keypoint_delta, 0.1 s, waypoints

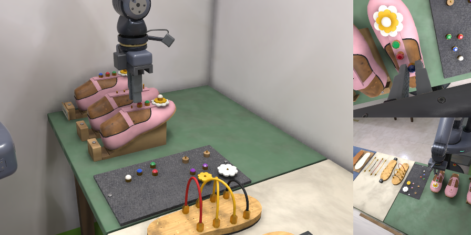R -93 354 833, 1 100 0, 48 -1 -87, 13. Camera 508, 1 44 90, 100 -2 0

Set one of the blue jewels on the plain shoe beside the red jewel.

R489512513505500489493500511
